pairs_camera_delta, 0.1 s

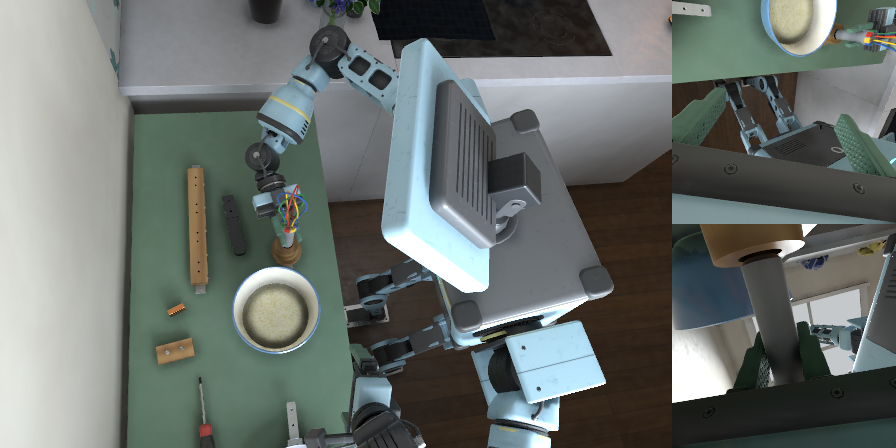R -106 35 1115, 34 92 -16, 92 -29 27, 27. L 28 267 788, -20 -13 97, 11 -99 -11, 110. Base. Camera 1987, 14 -40 -91

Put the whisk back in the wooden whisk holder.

R: position x=+0 y=+1 z=+5 grip=-27 | base forward=+0 left=+0 turn_left=+0.0
